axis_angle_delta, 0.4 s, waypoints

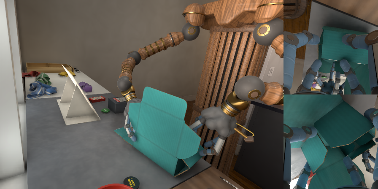R 609 58 918, -11 71 -69, -10 68 72, 94, tips 0 -54 179, 101 0 179, 0 60 179, -78 -1 179. L 507 274 971, 7 -39 -92, 43 84 -33, 74, tips 0 47 179, 46 0 179, 0 -47 179, -47 0 179. Base. Camera 1061 598 1323, -57 -77 -29, -82 56 11

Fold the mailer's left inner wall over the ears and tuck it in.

right position: 0.0 0.0 0.0; rotation: -1.00 0.07 0.04 0.2; gripper: 9.6; thumb: 0.0 -0.2 0.0; index: -0.2 -0.1 0.0; middle: 0.0 0.0 0.0; ring: 0.3 0.0 0.0
left position: -0.1 0.3 0.5; rotation: -0.03 -0.11 0.99 0.5; thumb: 0.0 0.1 0.0; index: 0.0 0.0 0.0; middle: 0.0 0.0 0.0; ring: 0.0 0.0 0.0
base: 0.0 0.0 0.1
